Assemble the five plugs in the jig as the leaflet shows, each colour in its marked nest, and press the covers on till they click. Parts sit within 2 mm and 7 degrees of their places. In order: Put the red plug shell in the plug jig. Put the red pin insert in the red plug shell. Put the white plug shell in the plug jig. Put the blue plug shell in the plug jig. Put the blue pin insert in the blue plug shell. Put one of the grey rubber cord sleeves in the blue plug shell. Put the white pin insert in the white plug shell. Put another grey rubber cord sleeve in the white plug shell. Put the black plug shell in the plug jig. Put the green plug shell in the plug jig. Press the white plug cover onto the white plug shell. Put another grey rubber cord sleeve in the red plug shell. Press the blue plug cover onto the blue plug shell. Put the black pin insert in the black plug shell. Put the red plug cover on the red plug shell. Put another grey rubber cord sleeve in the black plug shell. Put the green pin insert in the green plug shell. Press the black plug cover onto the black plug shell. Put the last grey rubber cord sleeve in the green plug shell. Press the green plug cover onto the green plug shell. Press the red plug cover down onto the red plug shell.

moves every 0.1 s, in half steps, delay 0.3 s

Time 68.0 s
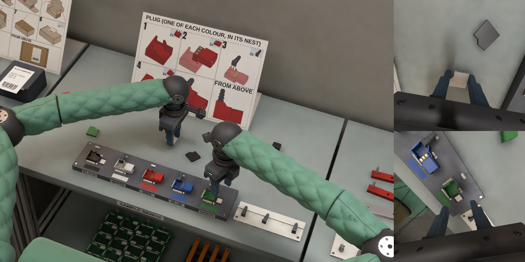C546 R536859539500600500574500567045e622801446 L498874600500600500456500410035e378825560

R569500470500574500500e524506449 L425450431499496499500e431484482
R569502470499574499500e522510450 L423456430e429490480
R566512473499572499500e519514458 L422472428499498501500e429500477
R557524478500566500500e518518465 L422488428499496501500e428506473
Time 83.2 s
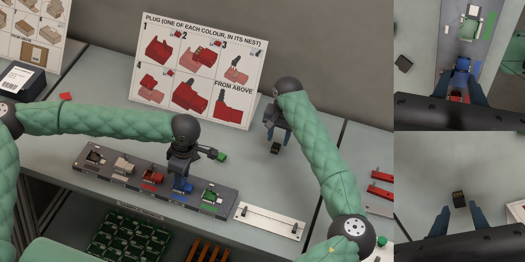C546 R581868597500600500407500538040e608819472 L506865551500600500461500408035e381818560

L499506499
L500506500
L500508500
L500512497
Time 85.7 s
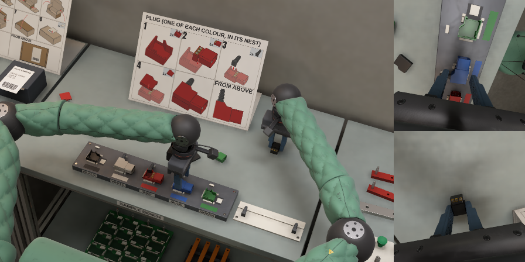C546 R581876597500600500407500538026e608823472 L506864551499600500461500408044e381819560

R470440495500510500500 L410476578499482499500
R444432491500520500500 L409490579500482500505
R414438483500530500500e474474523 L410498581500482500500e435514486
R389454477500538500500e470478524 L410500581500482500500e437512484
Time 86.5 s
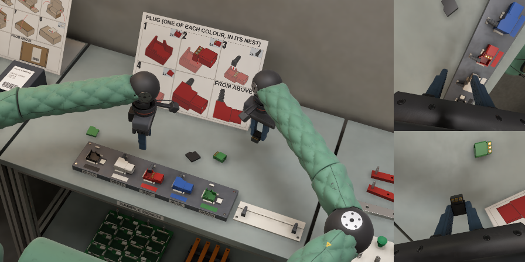C546 R561859593500600501419500559026e606814473 L475852580500600499483499401049e355815554

R375490472499540501500e454494540 L414500579500482500500
R374488474500540500500e447494544 L413500578503482500500
R375488472500540500500e446494543 L413502578503482500500
R374490474500540500500e440490543 L411502579501482501500
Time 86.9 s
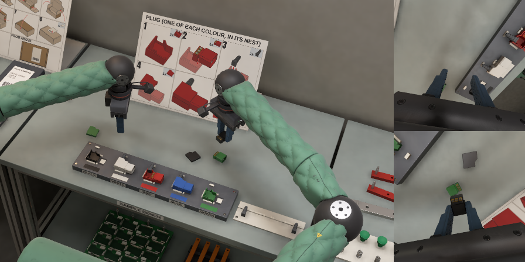C546 R535857589500600500440500580026e600810479 L457854598500600499496499400049e343817550

R377490474500540503500e436488545 L413502580501482501500
R377490474500542503500 L413502580501482501500
R375488472501542501500 L411502579501482501500
R375490472500540500500e425494546 L413504578500482500500
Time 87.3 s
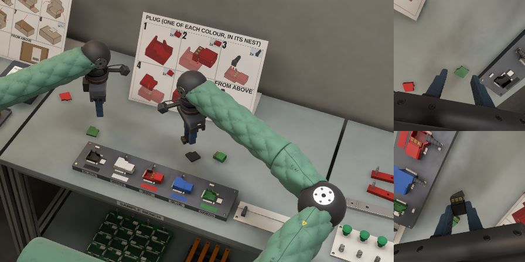C546 R508856585501600500465500594026e590806486 L438855615500600499509499400049e334819546

R377490474500540500500e419486543 L415510577500482500500
R375492472500540500500e413488544 L417518576501482501500
R378496475499540501500e413494541 L427534564501484501500
R378504475500540503500e410498541 L442546553501486501500
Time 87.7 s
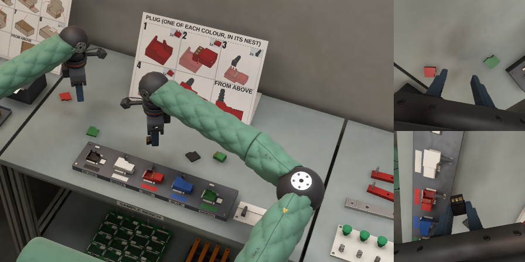C546 R485854581500600500491500600026e577802494 L422856630500600499520499402049e331821545

R389522477501538501500e416508538 L465548533501490501500
R408538477500532500500e428518533 L485538514
R444544485500520500500 L499520501503498500500
R475540492501510501500 L503506497
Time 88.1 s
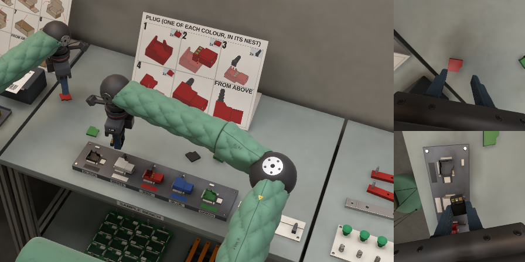C546 R455855576500600500524500597026e561798501 L406865646500600499533499405049e330824545

R496528496
R501514499
R500502497500500500500
R500498497
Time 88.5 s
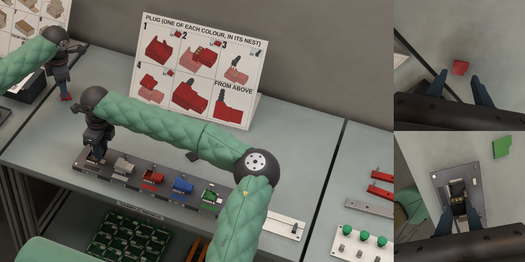C546 R445864574500600500536500593026e552800506 L405870647500600500534500406049e330826545

hold
hold
hold
hold
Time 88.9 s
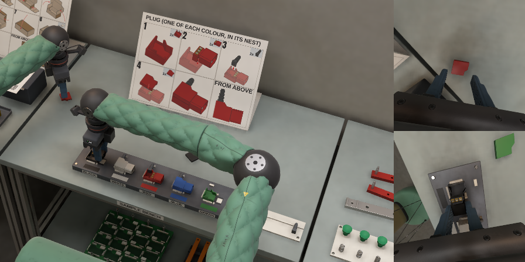C546 R445866574500600500536500593026e552802506 L405869647500600500534500406049e330826545

R503498497 L503494497
R505498497 L505494497
L507494495
hold
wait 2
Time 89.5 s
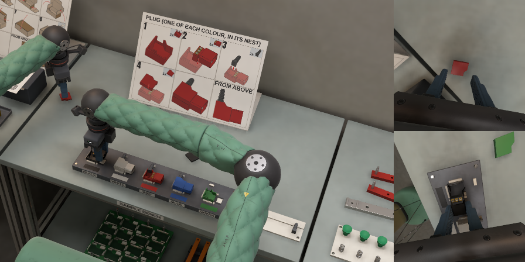C546 R445866574500600500536500593026e552802506 L405869647500600500534500406049e330826545

R501498496
R501502496
R500506494500502500500
R500508494
R501506496
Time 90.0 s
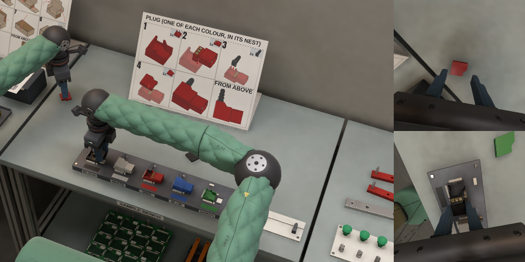C546 R445866574500600500536500593026e552802506 L405869647500600500534500406049e330826545

R501506499
R501508499
R500510497
R499508499
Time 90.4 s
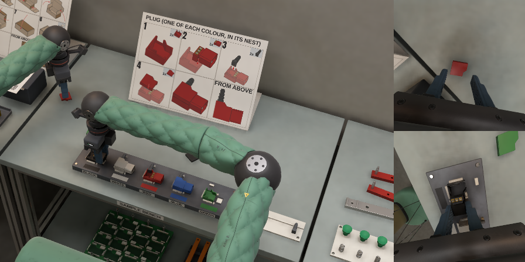C546 R445868573500600500537500593026e553803506 L405869647500600500534500406049e330826545

R499504499
R500500497
Re490506505
hold
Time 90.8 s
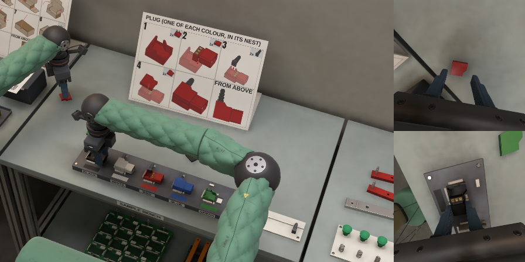C546 R445870574500600500537500593026e552805507 L405869647500600500534500406049e330826545

hold
hold
hold
hold
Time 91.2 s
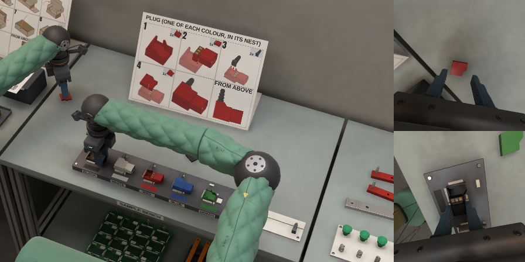C546 R445871573500600500537500593026e552804507 L405869647500600500534500406049e330826545

hold
R500498497
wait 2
R500496497500500500515 L500512497
R500496497500500500510 L499528499
L499534499
